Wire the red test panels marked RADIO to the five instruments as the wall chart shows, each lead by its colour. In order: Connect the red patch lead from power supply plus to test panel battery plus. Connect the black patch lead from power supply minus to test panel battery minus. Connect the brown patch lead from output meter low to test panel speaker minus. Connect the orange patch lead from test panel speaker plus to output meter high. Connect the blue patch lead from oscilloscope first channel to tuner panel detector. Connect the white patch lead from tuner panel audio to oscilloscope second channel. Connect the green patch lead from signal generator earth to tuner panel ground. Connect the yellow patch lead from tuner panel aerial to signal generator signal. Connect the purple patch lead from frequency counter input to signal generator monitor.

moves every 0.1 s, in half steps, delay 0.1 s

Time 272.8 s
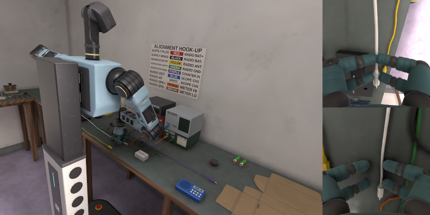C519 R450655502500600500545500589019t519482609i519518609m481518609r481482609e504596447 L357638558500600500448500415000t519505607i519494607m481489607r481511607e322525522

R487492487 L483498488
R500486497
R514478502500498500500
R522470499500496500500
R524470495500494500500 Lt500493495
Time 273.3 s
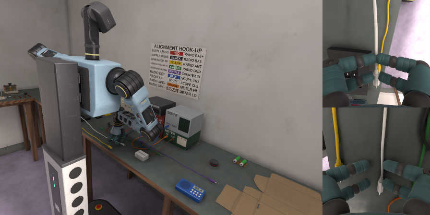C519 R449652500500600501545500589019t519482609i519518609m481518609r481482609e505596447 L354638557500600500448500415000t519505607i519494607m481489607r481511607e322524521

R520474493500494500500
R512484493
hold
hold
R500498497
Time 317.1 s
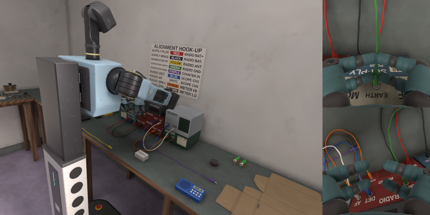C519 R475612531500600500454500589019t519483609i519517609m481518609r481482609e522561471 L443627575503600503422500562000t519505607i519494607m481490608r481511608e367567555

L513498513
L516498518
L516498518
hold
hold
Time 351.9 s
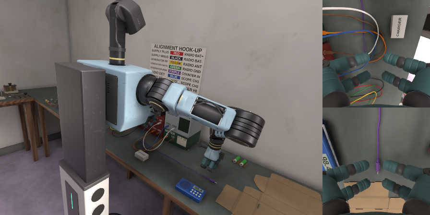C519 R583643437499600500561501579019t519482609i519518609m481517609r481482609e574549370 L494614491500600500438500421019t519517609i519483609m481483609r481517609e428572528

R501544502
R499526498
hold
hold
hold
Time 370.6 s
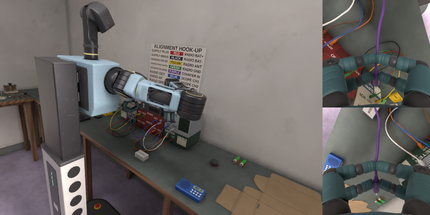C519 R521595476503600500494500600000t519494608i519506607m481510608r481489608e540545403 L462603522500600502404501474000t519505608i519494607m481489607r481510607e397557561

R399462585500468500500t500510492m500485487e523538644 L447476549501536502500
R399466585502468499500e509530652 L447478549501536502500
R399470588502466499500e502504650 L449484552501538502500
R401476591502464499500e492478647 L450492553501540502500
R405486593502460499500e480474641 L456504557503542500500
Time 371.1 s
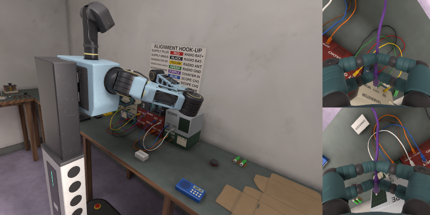C519 R500588495503600500470501595000t519494607i519506607m481510608r481489608e542549434 L451599533501600503400501500000t519505608i519494607m481489607r481510607e382553564

R412498596502458499500e469486630 L458516560503544500500
R421512597503456500500e456500620 L464530561503546500500
R429522595503456500500e454508601 L470542563503548500500
R438532593503456500500e452512588 L476552561503548500500
R446540590503456500500e449512578 L482560562503548500500e464516490
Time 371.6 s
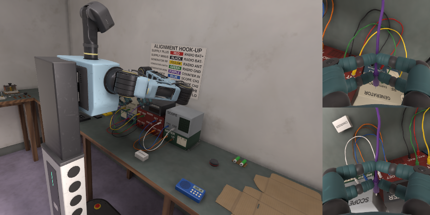C519 R484591516504600501442501582000t519494608i519506607m481510608r481489608e534548460 L444606546502600503406500533000t519505608i519494607m481489607r481510607e369552563

R457548581503458500500e452512565 L495570565503546500500
R468552570506462501500 L506580566503542500500
R485550549506470501500 L518582559502534499500
R499546531506478501500 L525576549502524499500
R507536515503486500500 L525560536502516499500
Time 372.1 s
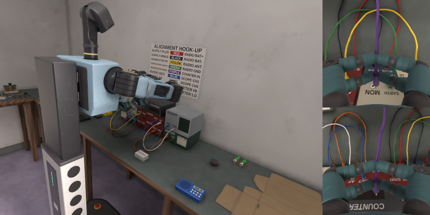C519 R477601530504600503423501564000t519494608i519506607m481510608r481489608e526551470 L445622559502600503419500558000t519505608i519494607m481489607r481510607e368556562

R508526507503490500500 L521542524503510498500
R506514501 L513524513
Rr500515488 L507510502502502499500
hold
hold
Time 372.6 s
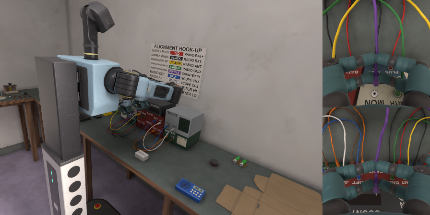C519 R478604531504600504421500561000t519494608i519506607m481510608r481489608e525552470 L448628563503600504422500562000t519505608i519494607m481489607r481510607e371558561

hold
hold
hold
R502498496 L500498497
L502496496
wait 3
R499500496
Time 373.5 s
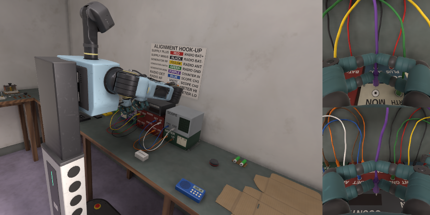C519 R479604531504600504421500561000t519495608i519506607m481510608r481489608e526552469 L448628563503600504422500562000t519505608i519494607m481489607r481510607e371558561

hold
hold
hold
hold
hold
R500498497
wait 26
L505496504
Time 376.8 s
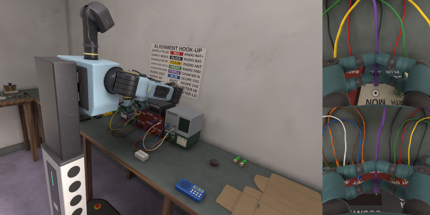C519 R479604530504600504421500561000t519495607i519506607m481510608r481489608e526552469 L448628563503600504422500562000t519505607i519494607m481489607r481510607e371558561

L512494509
L514494512
L514496512
L513500510
L510504510
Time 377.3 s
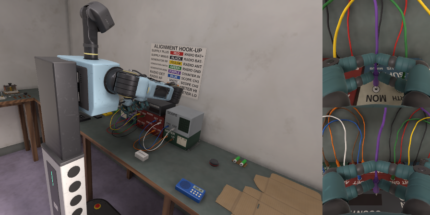C519 R479604530504600504421500561000t519495607i519505607m481510608r481489608e526552469 L451627566503600504422500562000t519505607i519494607m481489607r481510607e374559562

L509502511
L509500511
L510498513
L511498514502500499500
L513498517
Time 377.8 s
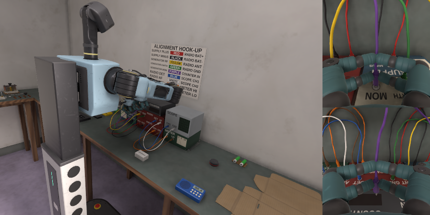C519 R478604530504600505421500561000t519495607i519505607m481510608r481489608e526552469 L453628568503600504422500562000t519505607i519494607m481489607r481510607e376559562

L515498516
L514498515
L510498510
L501500502
L495498494
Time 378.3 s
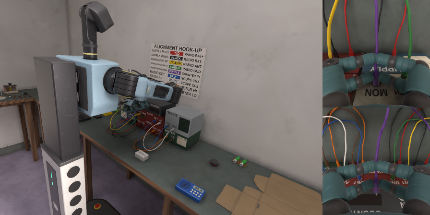C519 R478604530504600504421500561000t519495607i519505607m481510608r481489608e526552469 L454628569504600504422500562000t519505607i519494607m481489607r481510607e377559562

R502500499 L494498492
hold
hold
hold
hold
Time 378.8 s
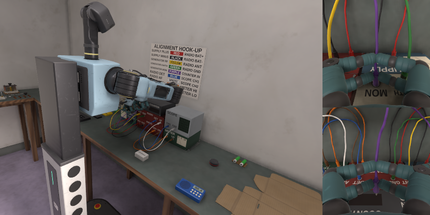C519 R479604531504600504421500561000t519495607i519506607m481510608r481489608e526552469 L454628569504600504422500562000t519505607i519494607m481489607r481510607e376559562

Lt500495495i500509492m500510492r500490492
Lt500505499i500498498m500501498r500499498
Lt500512501i500489501m500494501r500506501
Lt500513502i500488502m500493502r500508502
Lt500511503i500488503m500493502r500508502
Lt500504501i500494501m500496501r500504501
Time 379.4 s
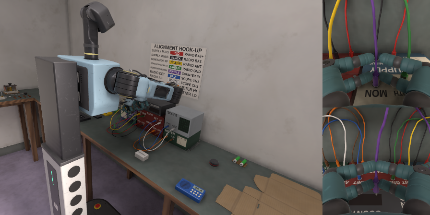C519 R479604530504600504421500561000t519495607i519506607m481510608r481489608e526552469 L453627568504600504422500562015t519516608i519485608m481484609r481516608e376559562

Li500498500m500499500
L500496497t500499500
L498484494t500499500i500501500r500499500
R498498497 L491468492500498500500
R488498507 L475456491498492501500
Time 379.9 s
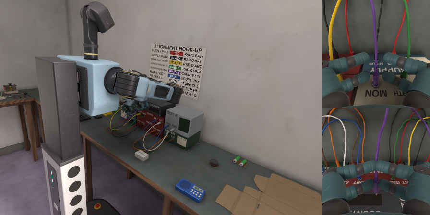C519 R479604531504600504421500561000t519495607i519506607m481510608r481489608e526552469 L453626568504600504422500562020t519518609i519482609m481482609r481518609e375558562

R477500520 L456450496498484501500
R461502538 L433456501497472502500
R451504551501500502500 L412464507497464502500
R449508555 L402470510495458504500
R458512553501500502500 L400472511495458504500
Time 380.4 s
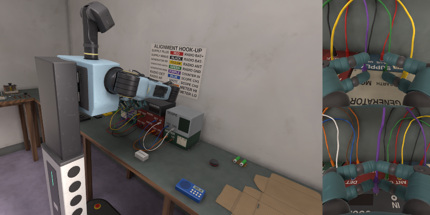C519 R471605538503600504421500561000t519495607i519506607m481510608r481489608e518553477 L439617569502600503411500546020t519518609i519482609m481482609r481517609e362553561

R477520543 L411474508495462504500
R498526534 L422478504495466504500
R510526523 L438484502497474502500
R512520516 L454488500497480502500
L473494498498488501500
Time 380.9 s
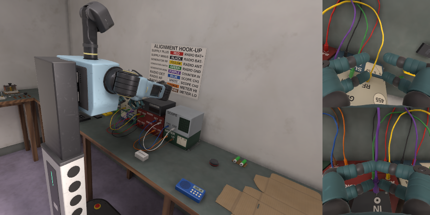C519 R469609546503600504421500561000t519495607i519506607m481510608r481489608e512554481 L424613570500600501403500525020t519518609i519482609m481482609r481517609e349548556

R502504503 L488496497
hold
hold
hold
hold
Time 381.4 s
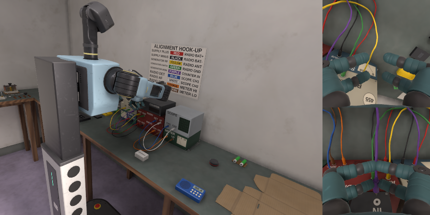C519 R470611547503600504421500561000t519495607i519506607m481510608r481489608e512554481 L422613570500600500402500522020t519518609i519482609m481482609r481517609e347548556

R506494505
R511490514
R513490517
R513494517
R513500513
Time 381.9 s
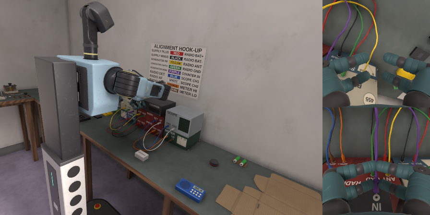C519 R472609550503600504421500561000t519495607i519506607m481510608r481489608e511553482 L422613571500600500402500522020t519518609i519482609m481482609r481517609e347548556

R511504511
R510502510
R510500510
R511498511
R515498513
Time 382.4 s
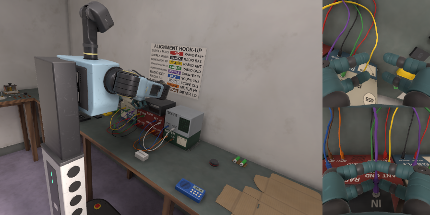C519 R473610552503600504421500561000t519495607i519506607m481510608r481489608e509553483 L422612570500600500402500522020t519518609i519482609m481482609r481517609e347548556

R515500516
R518500517
R517500515
R513500510
R504500502
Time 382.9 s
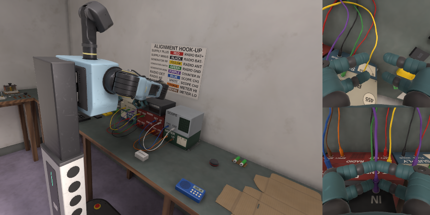C519 R475610554503600505420500561000t519495607i519506607m481510608r481489608e508553483 L421612570500600500402500522020t519518609i519482609m481482609r481517609e348548556

R499500496
R498500494
hold
hold
hold
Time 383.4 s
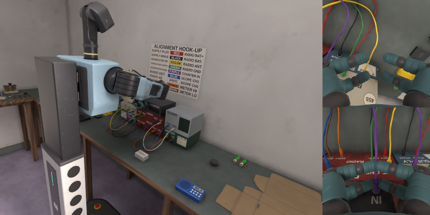C519 R475610554503600505421500561000t519495607i519506607m481510608r481489608e509553483 L422613571500600500402500522020t519518609i519482609m481482609r481517609e348548556

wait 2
Rt500507494i500488490m500486489r500514489
Rt500500498i500497496m500494495r500506495
Rt500491501i500508501m500503500r500497500
Rt500488502i500512502m500507501r500493501
Rt500488502i500513502m500507501r500493501
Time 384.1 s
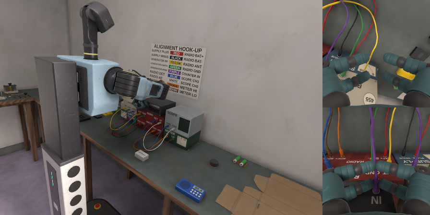C519 R475610554503600504421500561006t519488608i519510608m481513608r481487608e509553483 L422613570500600500402500522020t519518609i519482609m481482609r481517609e347548556

Rt500490502i500508502m500507502r500493502
R501500494t500493501m500503501r500497501
Ri500501500m500501500r500500501 L500498497
R500492490i500499500m500499500r500501500
R501476484e510488497 L499496496
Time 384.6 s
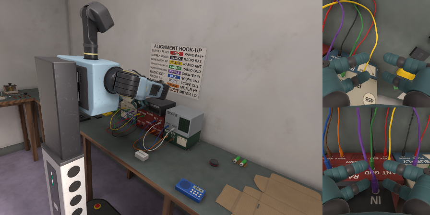C519 R474609553503600504421500561022t519480609i519518609m481518609r481482609e509553483 L422613571500600500402500522020t519518609i519482609m481482609r481517609e347548556

R506460468t500498501e525482490 L495488494
R516452449t500502500e546480475 L488478491
R531454426498500501500t500504500 L480466490
R545460405 L472456486
R557468390 L468452482
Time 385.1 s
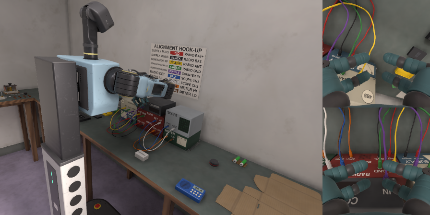C519 R480601541503600505421499561019t519482609i519517609m481518609r481482609e520550476 L418607569500600501402500522020t519518609i519482609m481482609r481517609e344545554

R562474381496500501500 L465454481
R563480378 L464460483
R561484377494500502500 L464468483
R560488375 L464476483
R560490375e555490382 L464484483498500501500
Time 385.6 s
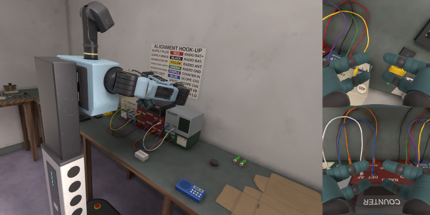C519 R491597518502600504421499561019t519482609i519517609m481518609r481482609e536550455 L411600566500600501402500522020t519518609i519482609m481482609r481517609e337540549

R559494374496500501500e548486372 L464490483
R559494374494500502500 L464492483
R557494375 L465492481
R557494378 L464492483
R556494386 L467494483
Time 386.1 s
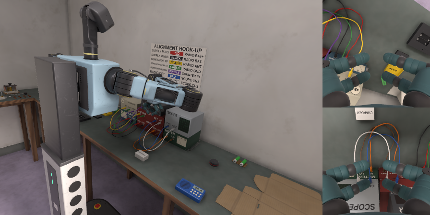C519 R505596490501600502421499561019t519482609i519517609m481518609r481482609e543547426 L403598563500600500402500522020t519518609i519482609m481482609r481517609e330536543

R554494400496500501500 L471494485
R549496422 L475496487
R541496445 L480496490
R529498465 L485498494
R517498482
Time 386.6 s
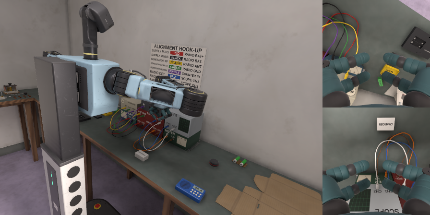C519 R513595477500600501420499561019t519482609i519517609m481518609r481482609e541542405 L399597560500600500402500522020t519518609i519482609m481482609r481517609e326533538

hold
hold
hold
hold
hold
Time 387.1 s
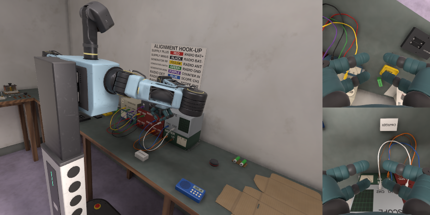C519 R514595476500600500421500561019t519482609i519517609m481518609r481482609e541542404 L399598561500600500402500522020t519518609i519482609m481482609r481517609e326533538

hold
L499500498
hold
hold
hold
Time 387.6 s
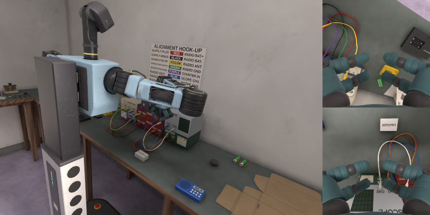C519 R514595476500600500421500561019t519482609i519517609m481518609r481482609e541542404 L399598561500600500402500522020t519518609i519482609m481482609r481517609e326533538

done
